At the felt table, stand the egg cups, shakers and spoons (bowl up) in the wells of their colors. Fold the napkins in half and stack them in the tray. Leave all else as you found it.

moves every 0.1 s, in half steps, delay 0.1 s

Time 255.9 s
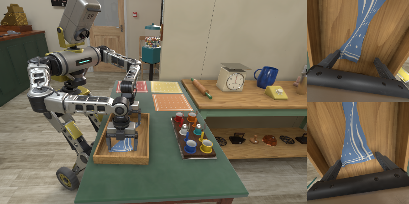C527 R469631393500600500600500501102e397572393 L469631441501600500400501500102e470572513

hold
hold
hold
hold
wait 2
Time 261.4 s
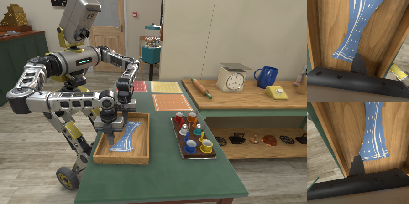C527 R456627396500600500600500501000e384571387 L466627437500600501400500500000e467570509

R500514500 L500516500
R500508500 L500508500
hold
R500500500
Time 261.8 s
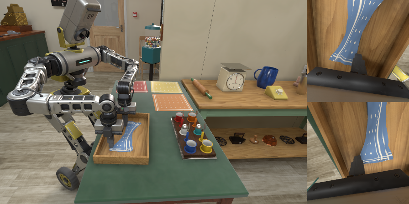C527 R456631396500600500600500501000e384572387 L466631437500600501400500500000e466572509

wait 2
R500502500 L500502500
R500506500 L502506501
R500508500 L504508500
R500508500
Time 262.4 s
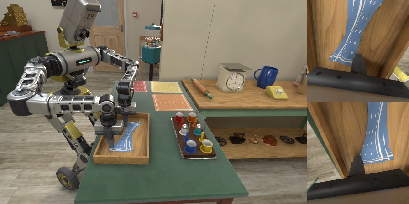C527 R456631396501600500600499501000e384572387 L466631437500600500400500500000e466572509

L502504501
R500506500 L502502501
hold
R500504500
L500504500
hold
L497502501
L493502501
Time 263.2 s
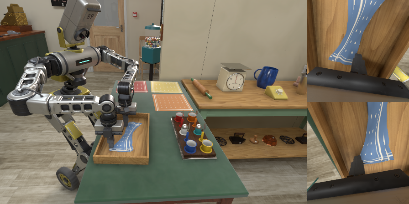C527 R456631396501600500600499501000e384572387 L466631437500600500400500500000e466572509

R498504499 L491504500
L488504502
R496504500 L487502501
L487502501
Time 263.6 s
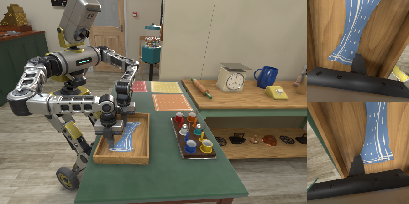C527 R456631396501600500600499501000e384572387 L464631437500600500400500500000e467572509

L487502501
R496504498 L487504501
L487502501
R496504498 L487502501
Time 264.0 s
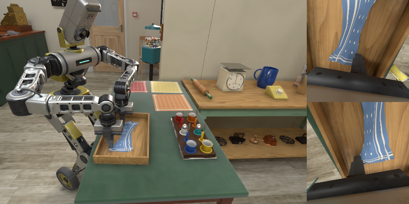C527 R455631396501600500600499501000e383572387 L461631437500600500400500500000e467572509

L487502501
R496504500 L487502501
L488502502
R496504498 L488502502
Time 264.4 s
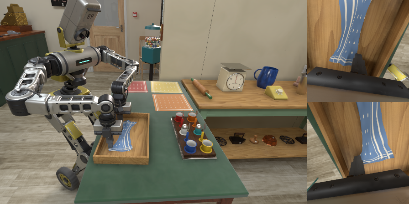C527 R455631396501600500600499501000e383572386 L459631438500600500400500500000e466573509

R496504498 L491502500
hold
L498502499
hold
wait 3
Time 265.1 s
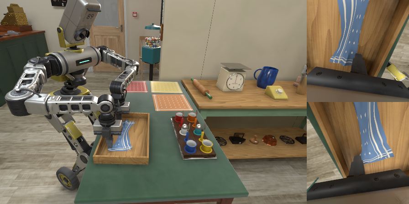C527 R454631396501600500600499501000e383572386 L457631438500600501400500500000e466573509

R498496499 L498494499
R498486499499500502510 L500488500499500502510
R499470497500500500506 L503480499497498501506
R500462496500500500510 L504476500498498499510
R500458489502500496500 L506478501
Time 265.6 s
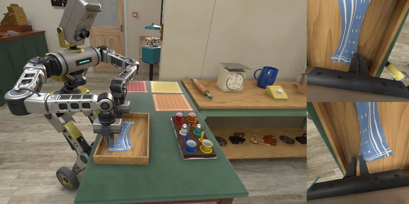C527 R454628396500600500600500501010e383571386 L457629438499600500400499499002e467572509

R500460485501500494509 L511484500500500500510
R502462481499500493500 L514488502
R502462479499500493510 L514488502500500500509
R501462478501500492500 L514490502
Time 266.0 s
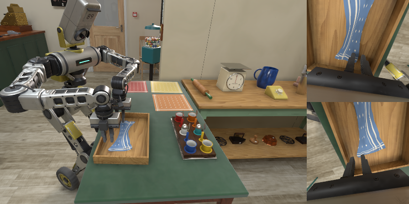C527 R454619393504600500600496501019e380568385 L459625438500600500400500499018e468570510

R500462476502502490510 L515492500500500500509
R501464477500502491500 L517492501
R502464479500500491507 L516492503500500500506
R502468481500500491500 L514494504
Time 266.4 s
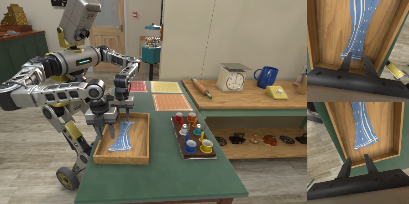C527 R455611388511599500599489500039e377566384 L463623438500600499400500499036e468569510

R499472482501500494504 L512494503500500500504
R501480487500500496500 L508496501
R501486492500500496500 L506498501
R501492494
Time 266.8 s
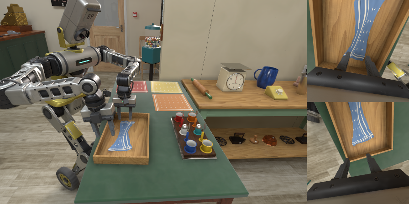C527 R455605384516599500599484500050e375564384 L465622439500600499400500499046e469568511

hold
R500500500
L500500500
hold
hold
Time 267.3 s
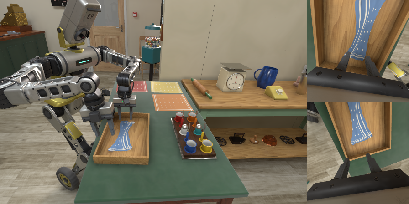C527 R455604384517599500599483500050e375564383 L466622439500600499400500499046e469568511

L499504502500500500506
L496508505500500500517
L492516508
L492520508501500498506
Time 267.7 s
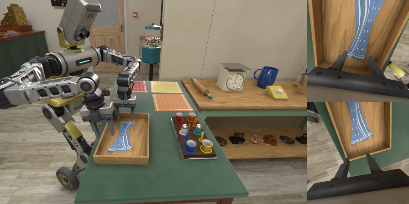C527 R455604384517599500599483500050e375564383 L465623439500600499400500499063e469569512

L492524508
L494524504
L497522503
L499518502
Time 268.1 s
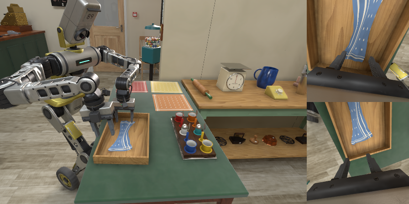C527 R455604384517599500599483500050e375564383 L464628441500600500400500499069e469571513

L500514500
L501510498
L500506500
hold
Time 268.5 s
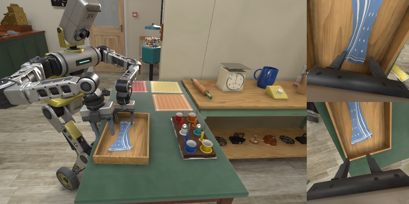C527 R455604384517599500599483500050e375564383 L464630441500600500400500499069e469573513

hold
hold
L500500500502500501492
hold
hold
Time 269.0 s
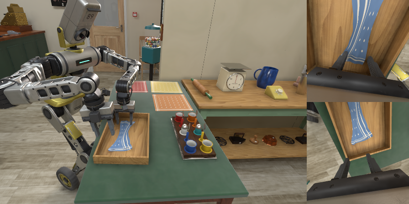C527 R455604384517599500599483500050e375564383 L464631441500600500400500499061e469573513

hold
L500500500500500500492
hold
hold
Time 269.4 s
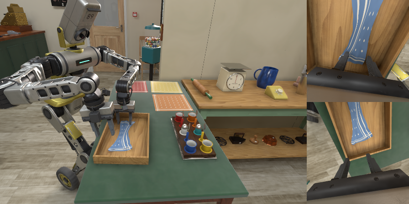C527 R455604384517599500599483500050e375564383 L464631441500600501400500499053e469573512

hold
L500500500500500500492
hold
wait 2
L500500500500500500492
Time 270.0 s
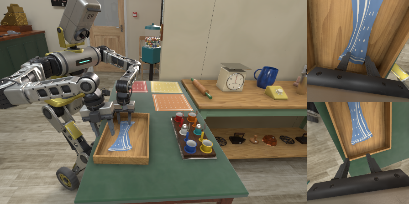C527 R455604384517599500599483500050e375564383 L463631441500600501400500499045e469573512

hold
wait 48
L500500500500500500490
L500500500500500500490
hold
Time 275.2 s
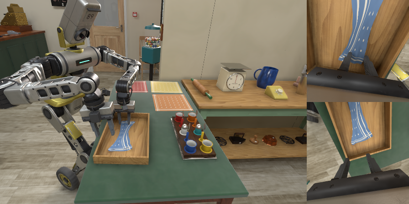C527 R455604384517599500599483500050e375564383 L463631441500600501400500499026e469573512

hold
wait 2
L500500500500500500495
hold
hold
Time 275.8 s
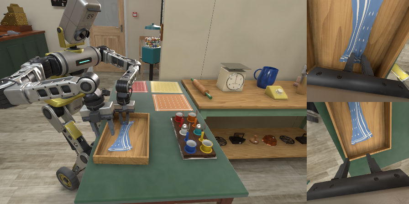C527 R455604384517599500599483500050e375564383 L463631441500600501400500499022e469573512

hold
L500500500500500500495
hold
hold
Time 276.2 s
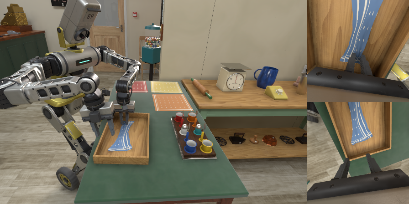C527 R455604384517599500599483500050e375564383 L463631441500600501400500499017e469573512

hold
L500500500500500500496
hold
hold
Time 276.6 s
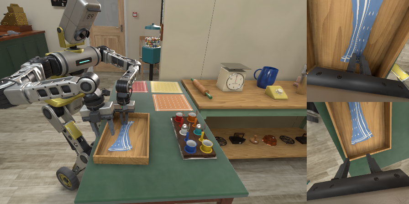C527 R455604384517599500599483500050e375564383 L463631441500600501400500499013e469573512

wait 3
L500500500500500500494
L500500500500500500494
hold
L500500500500500500495
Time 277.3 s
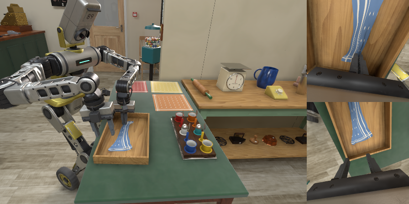C527 R455604384517599500599483500050e375564383 L463631441500600501400500499003e469573512

hold
hold
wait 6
R500494500 L500494500e501490503
R500484500e500480500 L500482500e502476501
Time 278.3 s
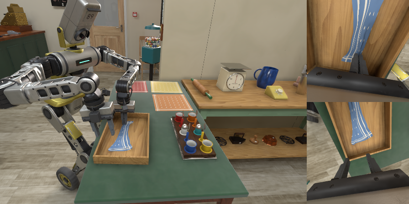C527 R455604384517599500599483500050e375564383 L463630441500600501400500499002e469573512

R500470500e500468500 L500468500e502466501
R500458500e502464501 L500458500e501464503
R500452500e502460501 L500454500e500460500
R500458500e502460501 L500458500e500460500
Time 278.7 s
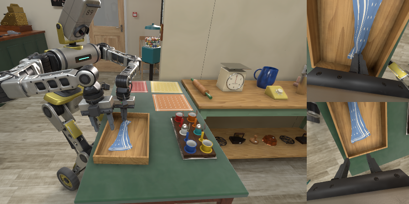C527 R455597384517599500599483500050e375558383 L464623441500600500400500499002e469567512

R500466500e500464500 L500464500e500464500
R500468500e500466500 L500468500e500466500
R500466500e500466500 L500468500e500466500
R500466500e500466500 L500466500e500466500
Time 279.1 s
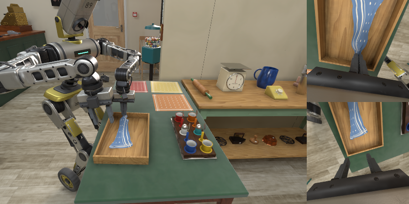C527 R455589384517599500599483501050e375550383 L464615441500600501400500499002e469559512

R500466500e500466500 L500466500e500466500
R500466500e500466500 L500466500e500466500
R500468500e500468500 L500468500e500468500
R500470500e500470500 L500468500e500468500
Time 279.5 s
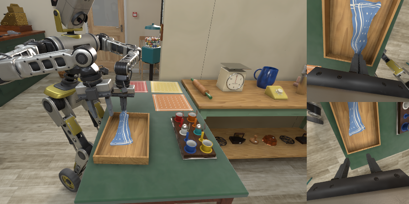C527 R455581384517599500599483500050e375542383 L464608441500600501400500499002e469551512

R500470500e500470500 L500470500e500468500
R500468500e500468500 L500468500e500468500
R500468500e500468500 L500468500e500468500
R500470500e500468500 L500470500e500470500
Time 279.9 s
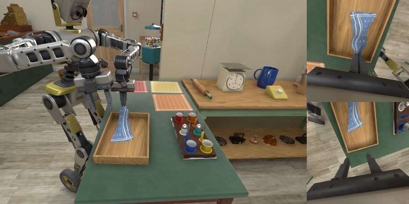C527 R455575384517599500599483500050e375536383 L464601441500600500400500499002e469544512

R500472500e500470500 L500472500e499470502
R500478500e498470499 L500478500e499472502
Le499482502
hold
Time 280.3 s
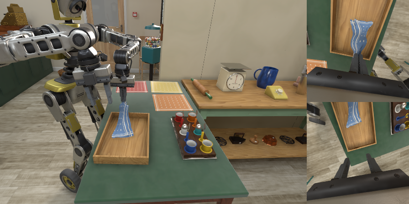C527 R455569384517599500599483501050e375529383 L464595441500600500400500499002e469538512

L501500498
R500498500
hold
hold
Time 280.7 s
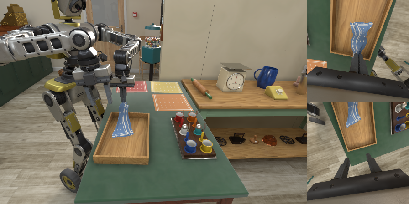C527 R455569384517599500599483500050e374528383 L464596441500600501400500499002e469537512

hold
hold
hold
R496502509504502500500 L499490502500508500500
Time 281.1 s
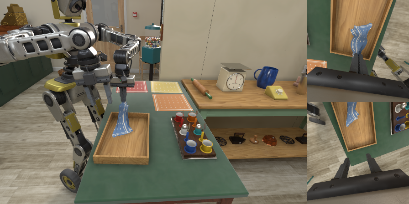C527 R455569384517599500599483500050e374528383 L464596441500600501400500499002e469537512

R492506518510504498500 L499480502500516500500
R485510529517506496500 L500468504500522500500
R482512536521510496500 L499460506500528500500
R482512540523510497500 L501454507500532500500
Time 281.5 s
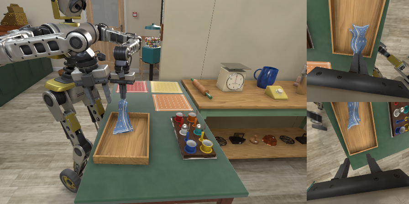C527 R453571388519598508598482495050e372529383 L463591441500600500401500512002e470535513

R482512540524510495500 L501454507500532500500
R481512540524510495500 L501454507500532500500
R481512540524510495500 L499456506500532500500
R483512539524510495500 L499456506500534500500
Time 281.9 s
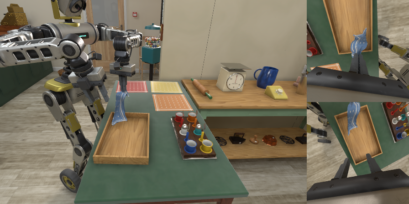C527 R449574397523594523597480484050e365532382 L464581443500600500406500535002e471530514

R484510537521508496500 L501458507500534500500
R485508535521508496500 L502464512500532500500
R486508533521508496500 L501468513500532500500
R487510529519508497500 L500474515500532500500
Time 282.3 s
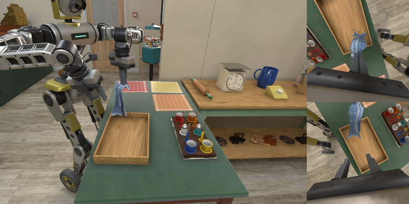C527 R445576405528589537595480474050e359534382 L464572445500600500418500557002e472526516

R489508526516506498500 L502476516500532500500
R489508526514506497500 L504478517500532500500e508482517
R490506524514506497500 L501478518500534500500
R490506524514506497500 L501478518502534501500
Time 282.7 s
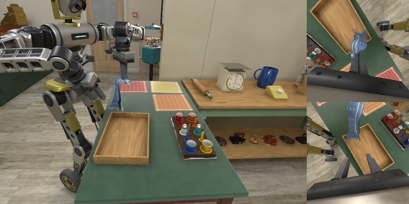C527 R443578410532583545593482468050e354535382 L464567448500600500434501575002e474523519

R492506523512506497500 L501478518502532501500
R493508525512506497500 L501480518500532500500
R493506525514506497500 L501480518500532500500
R495508526514506497500 L502478516500532500500
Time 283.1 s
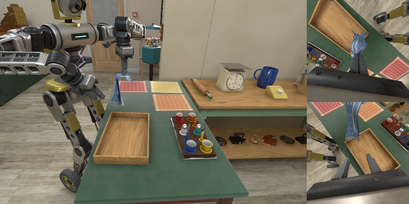C527 R441579416536578552591483462050e350536383 L464562452500600500454500589002e475521522

R495508526514506497500 L502478516500534500500
R495508526514504497500 L501478518500534500500
R497508527512504497500 L501478518500532500500e504476515
R497508527512506498500 L502480516500532500500e504464521
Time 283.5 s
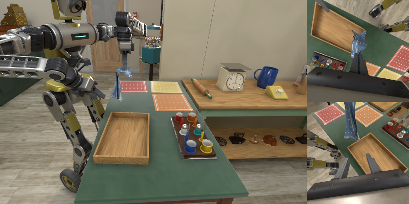C527 R440581421540571558589486456050e347536383 L464558456500600500478500597002e477520525

R497508527513506499500 L501484518500532500500
R497508527514506497500 L501488518500532500500
R497508527514506497500 L504490517500532500500
R497508527512506497500 L503490519500534500500
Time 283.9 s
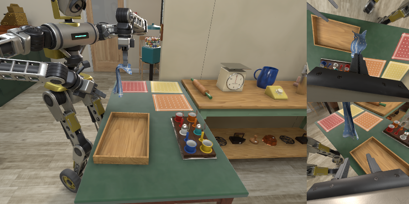C527 R439582427543565563587489451050e345537384 L465554460500600500501500600002e478515529

R496508529514506497500 L501492518500534500500e504486517
R496508529514506497500 L501492518500532500500e502476520
R496508529514506497500 L501490518500532500500e503484519
R496506529515506496500 L503490519500532500500e505494519
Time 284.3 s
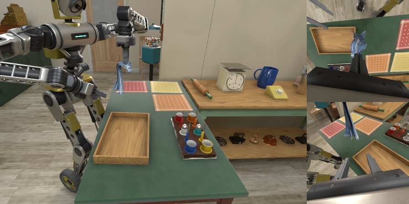C527 R439584433548557567584493446050e343538384 L465552463500600499526500597002e478512533

R497508527514506497500 L503490519500532500500
R497508527514506497500 L503490519500532500500
R499508528512506497500 L501492518500532500500
R498506525512504497500 L502494516500530500500
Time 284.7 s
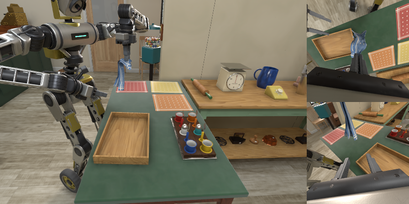C527 R438586439552549570581497442050e342539385 L466550467500600499548501588002e479512536

R498506521510504498500 L503494512500524500500e501488513
R497504516507504499500 L502496510500518500500e498480510
R497502512505502498500 L501496507500514500500e498482510
L500498504
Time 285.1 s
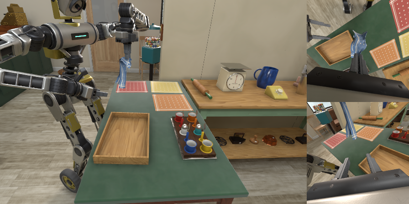C527 R438587444555543572580499439050e342541385 L466549470500600499562500578002e480510539

R502500501502500501500
hold
hold
hold
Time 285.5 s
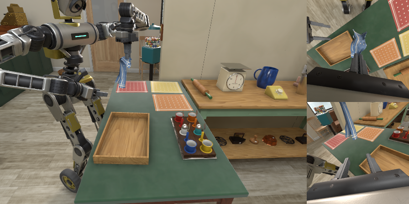C527 R438587444555542572580500439050e342541385 L466549470500600499564501577002e480509540

hold
hold
hold
hold
hold
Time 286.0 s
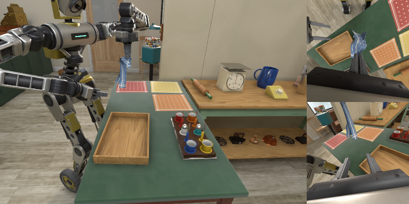C527 R438587444555542572580500439050e342541385 L466549470500600499564501577002e480509540

hold
hold
R503496508501500498500
R505492518503502497505
R510486528507502494500
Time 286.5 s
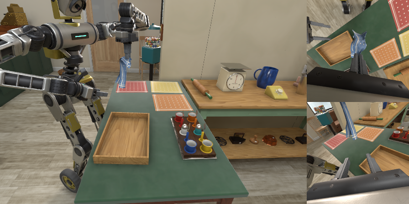C527 R438587445555542572580500439050e342541385 L466549470500600499564501577002e480509540

R514484534507502494509
R515482537507504494500
R516480539508504492512
R516482539508502492500
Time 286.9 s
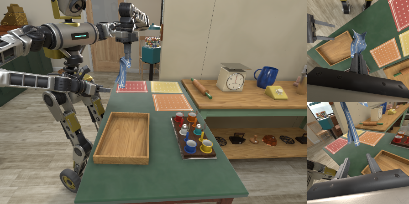C527 R441583451558536573578500438052e345543385 L466549470500600499564501577002e480509540

R516484539509502495500
R518486538507502494500
R520490539507502494504
R521494537504502495500
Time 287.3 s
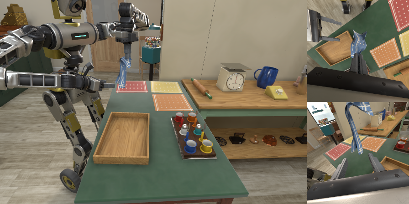C527 R444580460561529574577500436062e349547385 L466549470500600499564501577002e480509540

R523498536503502497500
R526502535
R525508533
R523510527
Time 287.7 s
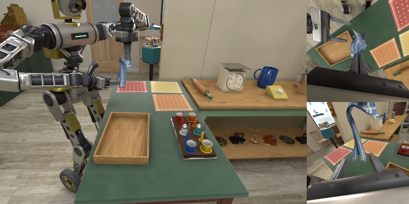C527 R449579468562526574576500435066e359550385 L466549470500600499564501577002e480509540

R521510522
R514508517
R510504513
hold
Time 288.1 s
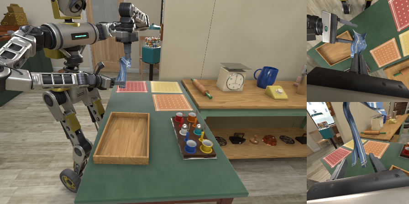C527 R454581473562526574576500435066e368549385 L466549470500600499564501577002e480509540

R502502501
hold
hold
hold
